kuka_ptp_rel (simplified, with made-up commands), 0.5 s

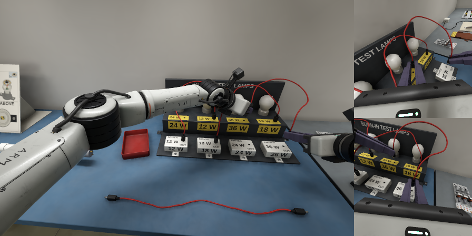R joints 96 61 -109 100 -135 24 53, 668 -269 97, 82 28 -50, 32 -95 0, 12. L joints 90 0 -97 46 -92 26 9, 751 -127 136, 65 -57 -50, -66 -75 0, 12. Torso joints 264. Base. Camera 157 20 453, 81 19 -55, 22 -97 0

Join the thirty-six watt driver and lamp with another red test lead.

R: PTP_REL {A1 -1.23, A2 -0.37, A3 0.43, A4 -0.72, A5 -1.11, A6 -0.53, A7 0.65}
R: GRIP(0.0)
L: PTP_REL {A1 -0.83, A2 -0.55, A3 0.18, A4 -1.17, A5 0.38, A6 -0.40, A7 -1.17}
L: GRIP(0.0)
